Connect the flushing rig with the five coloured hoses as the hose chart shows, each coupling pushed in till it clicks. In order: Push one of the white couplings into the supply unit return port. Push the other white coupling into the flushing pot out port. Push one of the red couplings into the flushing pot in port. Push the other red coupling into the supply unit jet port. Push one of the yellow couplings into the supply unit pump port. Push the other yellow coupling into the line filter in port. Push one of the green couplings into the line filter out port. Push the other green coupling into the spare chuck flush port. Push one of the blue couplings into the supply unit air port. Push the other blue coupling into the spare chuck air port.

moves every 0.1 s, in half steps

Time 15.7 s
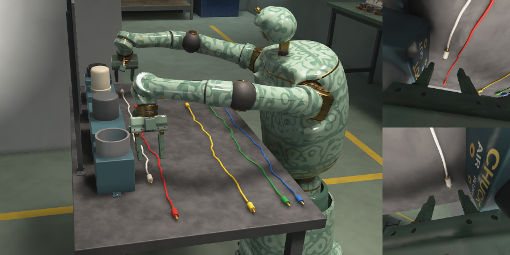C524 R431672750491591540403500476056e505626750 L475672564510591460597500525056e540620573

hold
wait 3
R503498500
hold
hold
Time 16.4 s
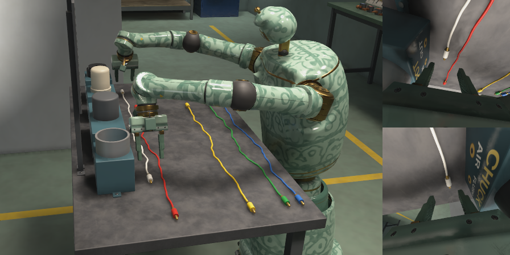C524 R431672750490591540403500476056e505626750 L475671564510591460597500525056e540620572

R500510503500502500485 L500508500507500504473
R500526506 L499518499514502509500
R497542506 L496530496521502516500
R497550506 L496536496526502519500
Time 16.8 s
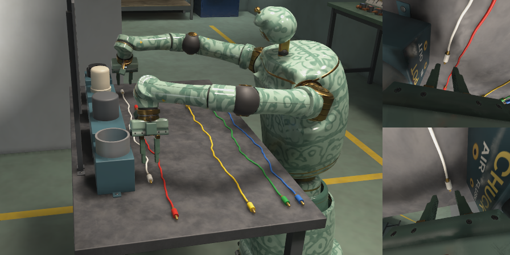C524 R430677751491591540403500477041e504629750 L474675564504595469597504525029e543623567

R498546504 L499540496524502516500
R500534503 L499542496515502513500e519540465
R501524501 L500538500e512534481
R501518501 L500532500503500503500e503526492
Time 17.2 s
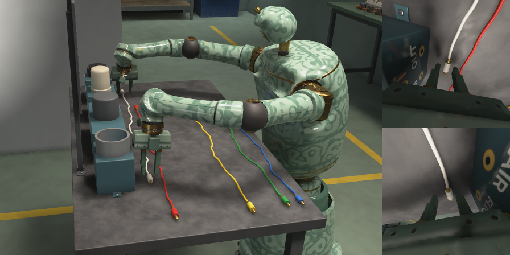C524 R430685751491591540403500477041e504634751 L473684563495598481596510524029e547631559

R501512501 L500522500
R501508501500500500460 L503514500500500500494
L504506502496500496500
R503502500 L504502502490500493500
